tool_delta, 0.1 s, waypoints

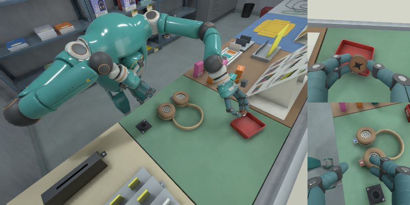R -64 407 458, 52 79 33, 52 1 -85, 40, tips 0 -29 146, 12 28 146, -12 29 147. L 324 494 367, 49 68 -54, -74 0 -67, 27, tips 0 22 145, 12 -21 146, -12 -22 146. Base. Camera 578, -7 74 67, 100 10 0

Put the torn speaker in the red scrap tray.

R500500500500500500501t500500500i500500500m500500500 L503498502501502498486t500484494i500514496m500514495 B500500500
